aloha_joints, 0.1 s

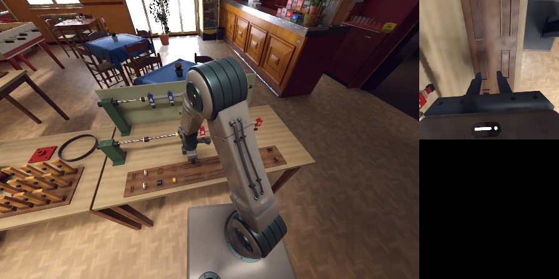R joints -30 29 -2 123 2 28 110, 424 198 107, 0 0 -100, -99 -13 0, 34. Torso joints 538. Base. Camera 1 143 765, 65 -6 -76, -9 -100 0
[-0.530, 0.507, -0.034, 2.148, 0.027, 0.489, 1.917, 0.31, 0.538, 0.000, 0.000, 0.000]

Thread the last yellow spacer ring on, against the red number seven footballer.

[-0.660, 0.549, -0.039, 2.152, 0.044, 0.443, 2.029, 0.31, 0.538, 0.000, 0.000, 0.000]
